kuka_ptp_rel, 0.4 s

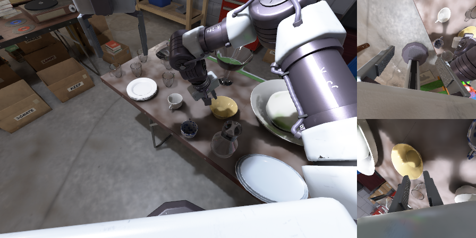R joints 109 6 -131 89 -77 7 150, 563 -193 855, 14 -45 -88, -27 84 -47, 32. L joints 144 9 -126 84 -74 55 156, 505 101 1135, 0 0 -100, 0 -100 0, 104. Torso joints 642. Camera 129 -6 1343, 58 -6 -81, -10 -100 0

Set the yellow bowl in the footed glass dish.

R: PTP_REL {A1 -2.85, A2 -1.39, A3 -0.58, A4 -2.48, A5 0.08, A6 -0.08, A7 2.89}
L: PTP_REL {A1 0.00, A2 0.07, A3 0.00, A4 0.05, A5 0.01, A6 -0.03, A7 0.00}
